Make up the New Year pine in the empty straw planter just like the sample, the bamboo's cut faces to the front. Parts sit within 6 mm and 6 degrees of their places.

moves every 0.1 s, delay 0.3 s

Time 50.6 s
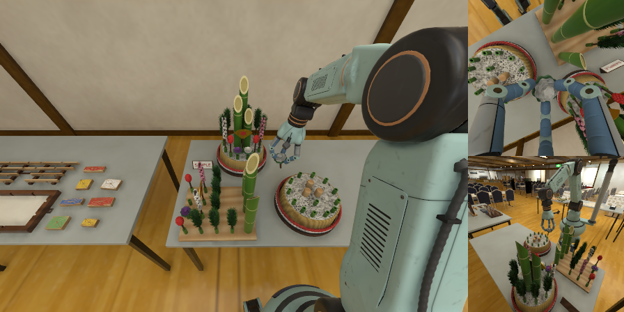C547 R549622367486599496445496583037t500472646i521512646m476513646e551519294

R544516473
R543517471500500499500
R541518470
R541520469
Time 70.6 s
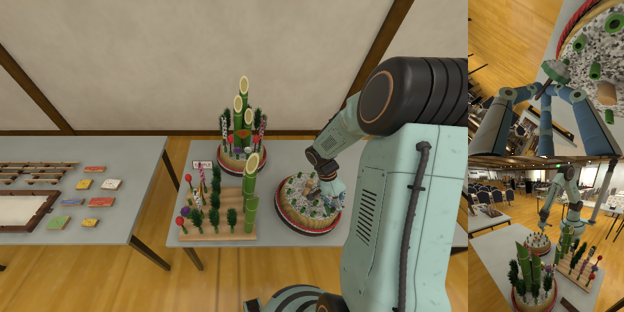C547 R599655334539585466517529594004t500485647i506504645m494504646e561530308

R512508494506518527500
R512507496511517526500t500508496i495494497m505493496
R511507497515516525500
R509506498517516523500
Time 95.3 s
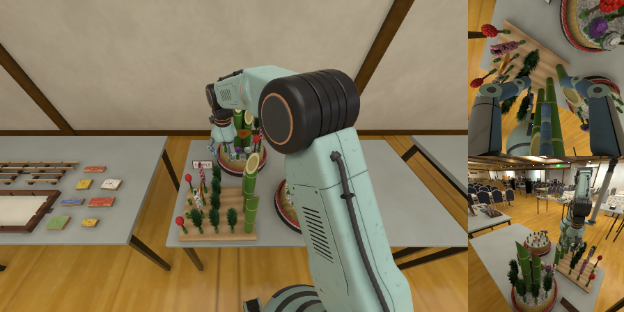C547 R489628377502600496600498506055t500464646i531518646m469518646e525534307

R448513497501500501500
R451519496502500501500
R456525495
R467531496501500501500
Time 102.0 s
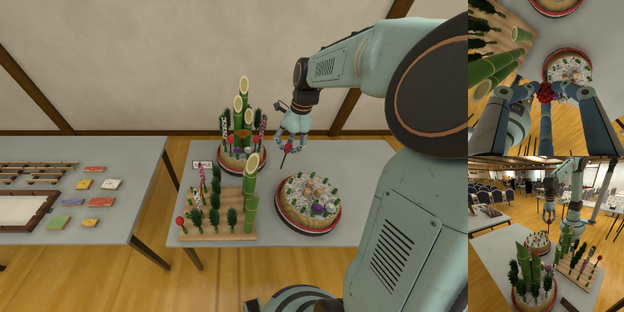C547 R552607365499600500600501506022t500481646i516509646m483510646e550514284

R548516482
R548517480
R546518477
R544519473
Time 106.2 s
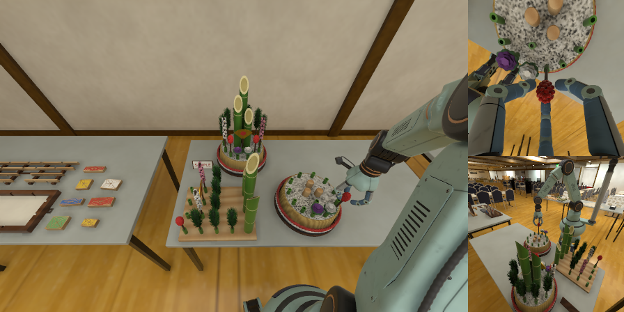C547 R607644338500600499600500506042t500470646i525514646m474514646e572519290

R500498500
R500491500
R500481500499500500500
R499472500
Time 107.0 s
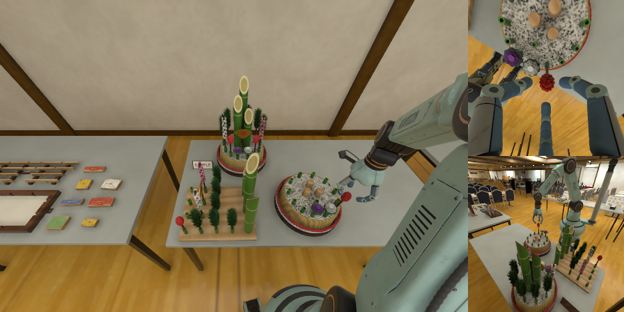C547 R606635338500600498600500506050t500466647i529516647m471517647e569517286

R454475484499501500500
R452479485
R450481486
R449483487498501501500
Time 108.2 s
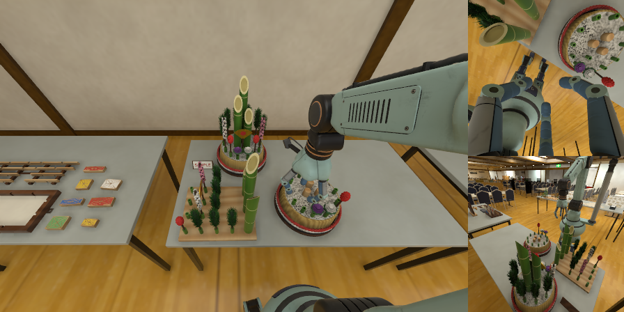C547 R544609323501600495600499503051t500466647i529517647m471517647e550506250

R443505499499501501500
R444507500499501501500
R444508500498501501500
R444510501
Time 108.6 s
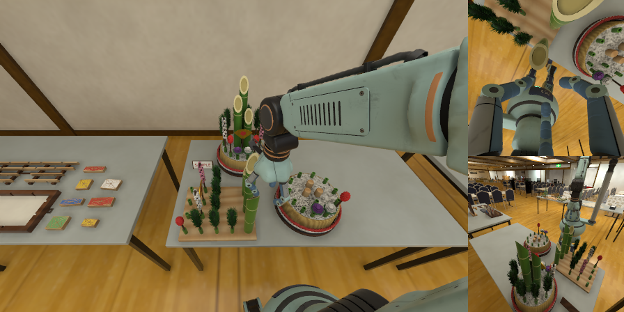C547 R522609321501600493600499502051t500466647i529517647m471517647e550506253

R444513502499501502500
R445515502
R446517502499501501500
R445521502
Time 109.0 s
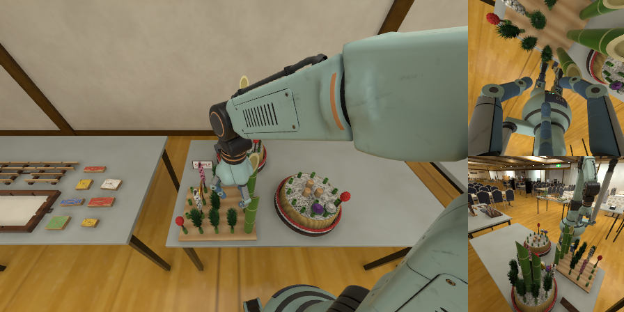C547 R498613321501600491600499501051t500466647i529517647m471517647e543508264

R446524503499501501500
R449527504
R453530504
R455536503
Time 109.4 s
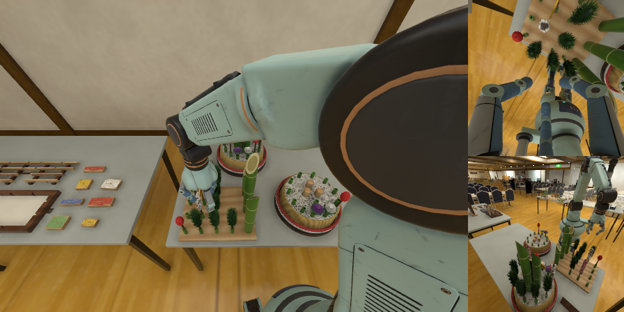C547 R474621322501599490600499500051t500466647i529517647m471517647e530513275

R460542503
R470547503
R479547502
R489538501
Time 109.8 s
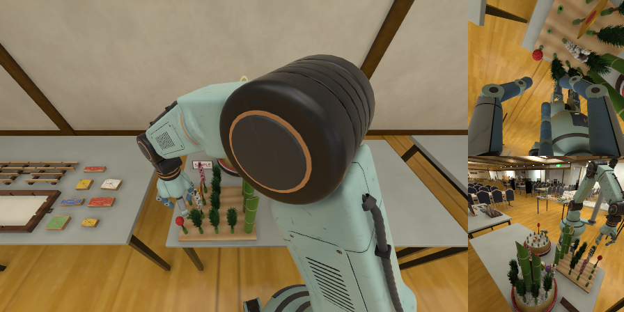C547 R455634323501599489600499500051t500466647i529517647m471517647e513523284

R496526501
R500514500
hold
hold
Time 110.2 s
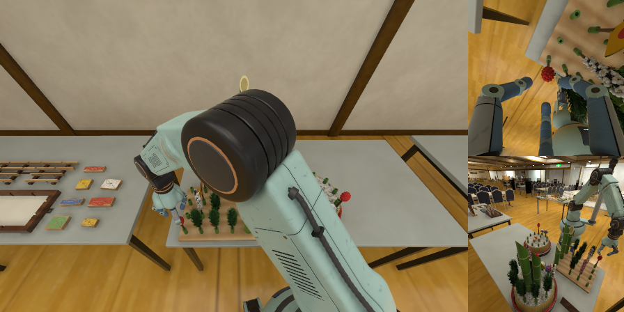C547 R447652324500599489600500499051t500466647i529517647m471517647e502534291

R500501500t500502500i499499500m501499500
R500506500t500505500i496498500m504498500
R500512500t500505500
R500518500t500505500i495498500m504498500
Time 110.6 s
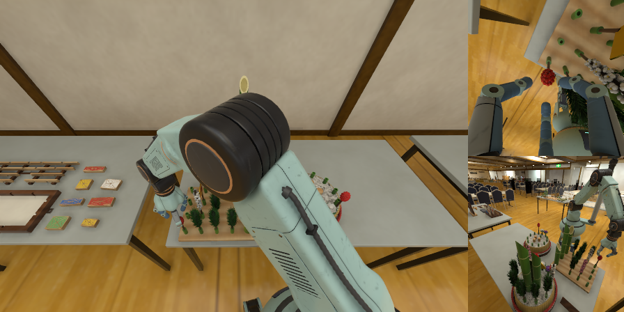C547 R447654324500599489600500499051t500466647i529516647m471517647e501535292

R500522500t500505500i496497500m504497500
R500520500t500505500i496497500m504497500
R500514500t500505500i496497500m504497500
R500507500t500505500i495498500m505498500
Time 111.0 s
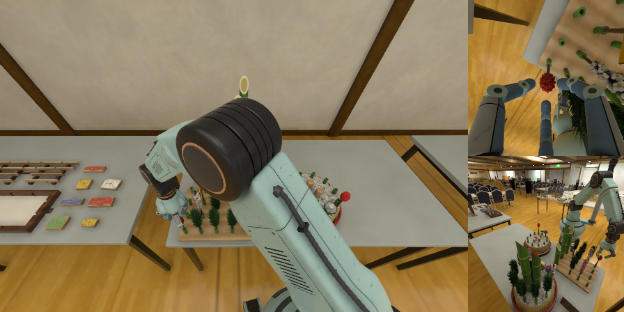C547 R447660324500599489600500499040t500473647i524514647m475514647e499538293

Rt500505500i495498500m505498500
Rt500505500i495497500m505498500
Rt500502499i497498499m503498499
Rt500506497i492495496m508495496
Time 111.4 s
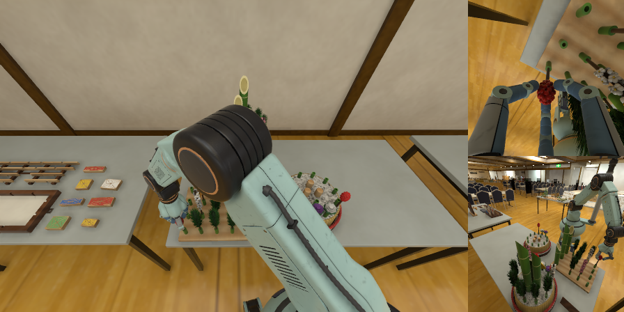C547 R447665324500599489600500499028t500479647i520511647m480511647e497541295

Rt500510495i487492493m513492493
R500499500t500511495i486492493m514492493
R500492500
R500483500
R500474500m512493494
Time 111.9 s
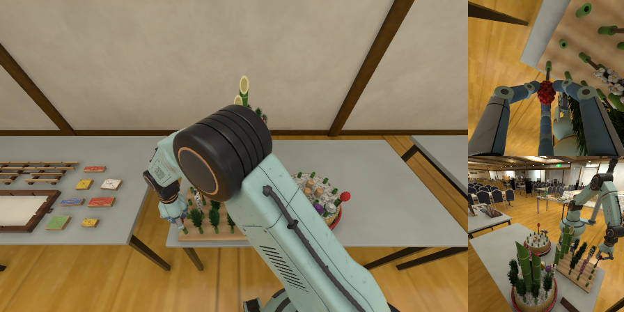C547 R447665324500599489600500499024t500481646i518510646m482510646e497541295

R500467500
R501458501
R501450501
R502447502
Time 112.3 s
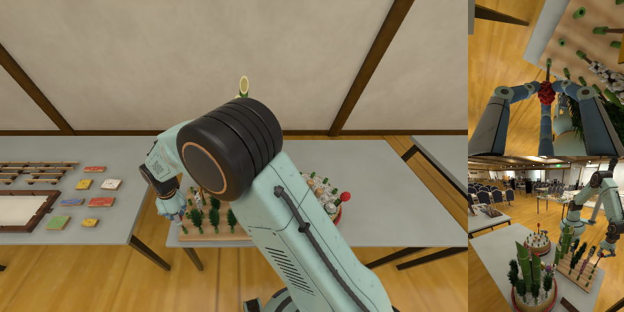C547 R447654324499599489600500499022t500481646i517510646m483510646e500536292

R505447503
R509447506
R513449507
R518451510
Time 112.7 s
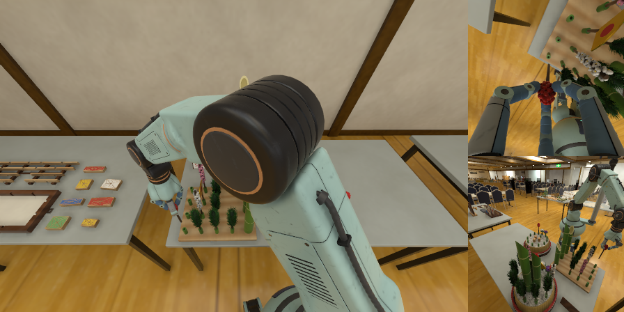C547 R448631325499599489600501499022t500481646i517510646m483510646e509526286

R524454511i489492493m510493494
R532460513
R538465513
R543472512
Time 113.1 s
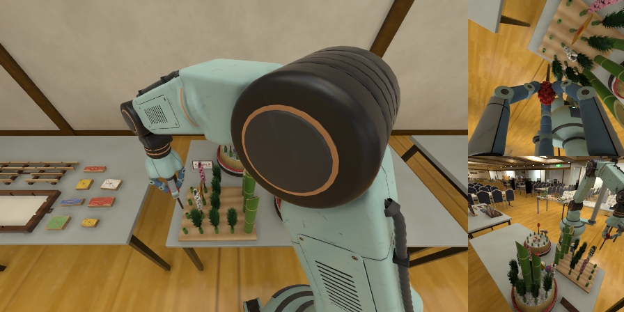C547 R455612328499599489600501499022t500481646i516510646m483510646e516521282

R547478511
R550484510
R551489509
R553492507
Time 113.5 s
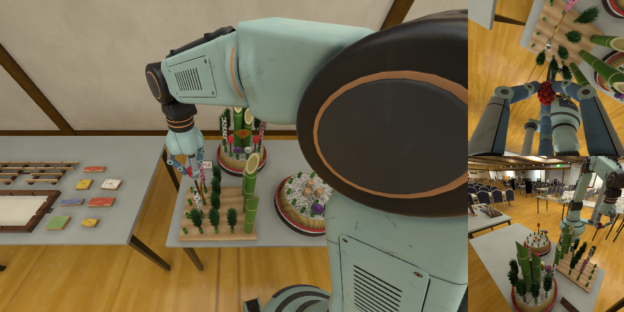C547 R475597334499599489600501499022t500481646i516510646m483509645e530513277

R553495505
R553497504
R554499504i490492494m509493495
R553502503
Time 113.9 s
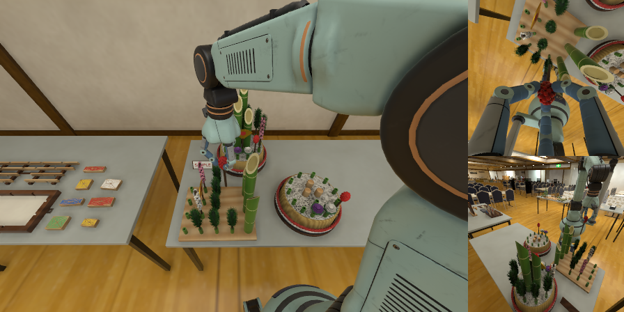C547 R495593337499599489600501499022t500481646i516510646m483509645e538510272

R553504502
R554506502
R554507501
R553510501
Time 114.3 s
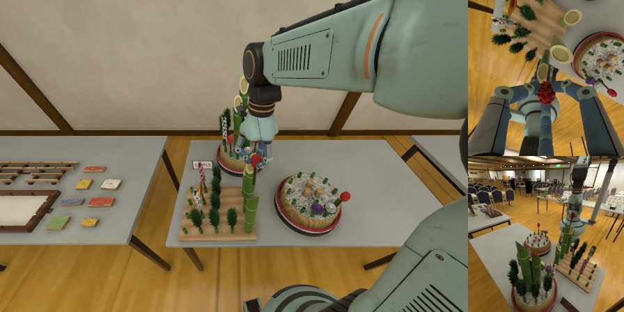C547 R519593338499599489600501500022t500481646i517509646m483509645e545508266

R551513501500501499500
R550516501
R550519500
R549525500
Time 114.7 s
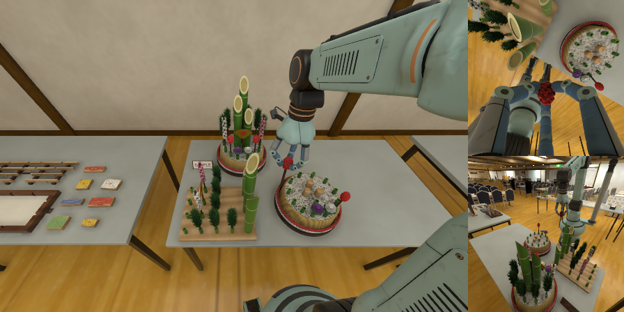C547 R543597338499599489600501499022t500481646i517509646m483509645e549507263

R545530500
R536537500
R528544500500499500500
R515547500t500511495i490491495m509493496
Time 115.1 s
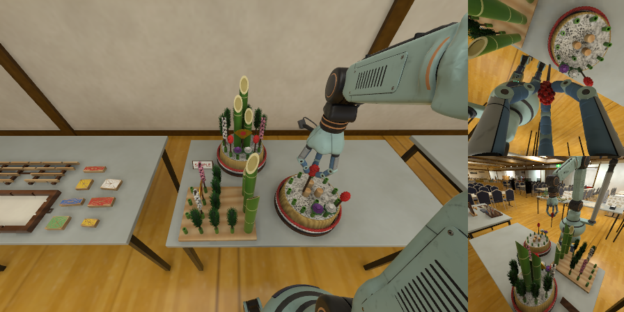C547 R566608338499599489600501498022t500481646i517509646m483509645e552508268

R505547500
R501538500
R500525500
R499512500
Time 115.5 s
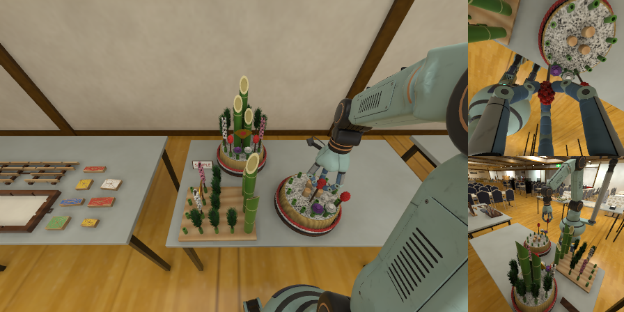C547 R574625338499599489600501499022t500481646i517509646m483509645e555511276

hold
hold
hold
hold
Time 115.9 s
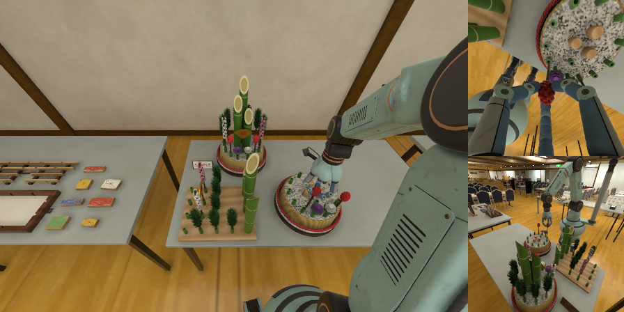C547 R574635338499599489600500499022t500481646i517509646m483509646e557514283

R499502501
R498503502
R498504502
R499505501
R500506500
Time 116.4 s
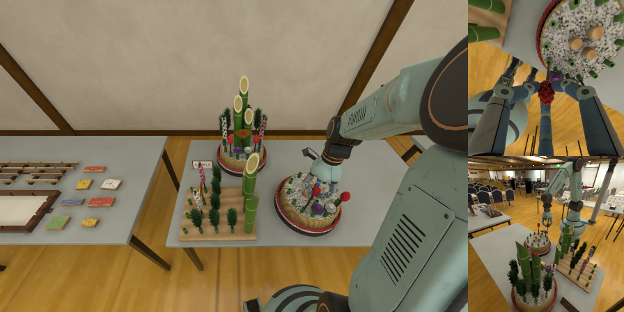C547 R574635338499599489600500499022t500481646i517509646m483509646e557514283

R500506499
R500506500
R500505500
R500505500
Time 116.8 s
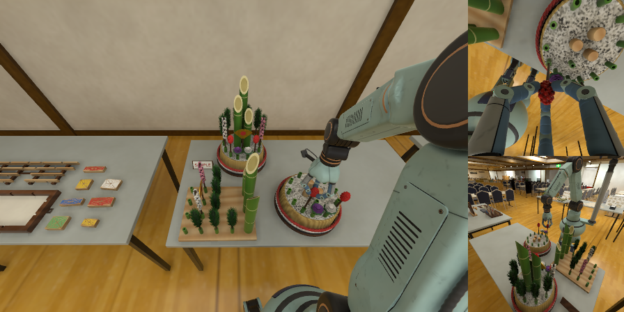C547 R574637338499599489600500499022t500481646i517509646m483509646e557515285

R501506500
R501506500500500501500i489493494
R500506500
R500505500
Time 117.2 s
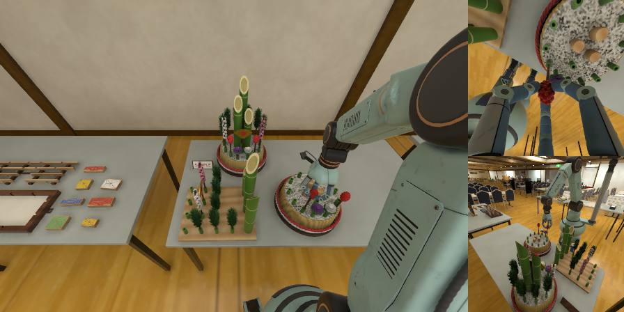C547 R574640338499599489600500499022t500481646i517509646m483509646e558515287

R500505500t500507497i493495497m505495498
R500506500
R500506500i493495496
R500505500i493494496m506495497
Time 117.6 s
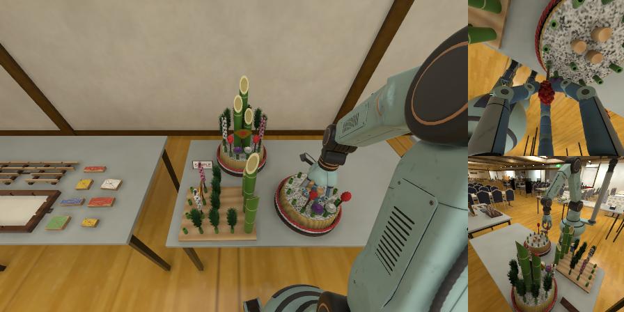C547 R574642338499599489600501499022t500481646i517509646m483509646e558516288

hold
hold
hold
Rt500505498i496497498m504497498
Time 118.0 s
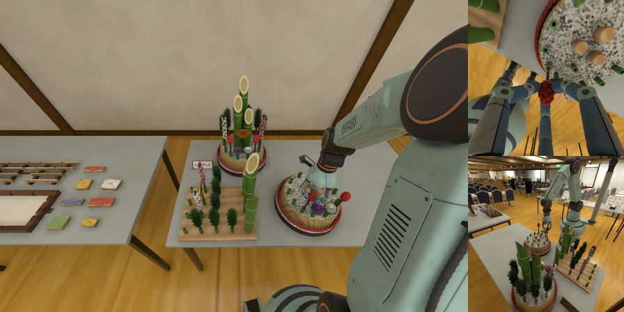C547 R574645338499599489600501499023t500481646i517509646m482509646e559517290

Rt500501500i499499500m501500500
R500499500t500498500i501501500m499501500
Rt500496500i503502500m497502500
Rt500492500i507504500m493504500
